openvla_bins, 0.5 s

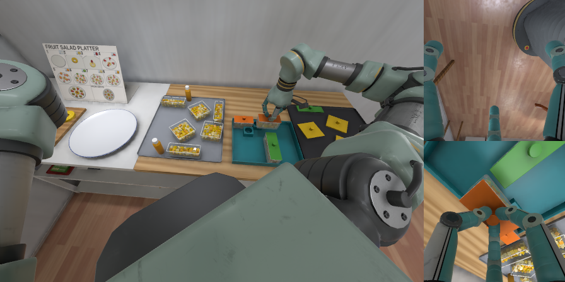R 262 -110 627, 1 56 83, -96 23 -14, 9, tips 0 -13 146, 9 5 145, -13 7 146. L -468 209 232, 0 58 81, 85 -42 30, 142, tips 0 82 147, 71 -41 147, -71 -41 147. Base. Head -31 54. Camera 584, 0 -58 -81

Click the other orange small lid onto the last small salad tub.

127 131 132 129 127 127 17 128 128 128 128 128 128 128 128 128 128 128 128 128 128 128 255 128 128 128 128 128 128 128 128 128 128 128 128 128 128
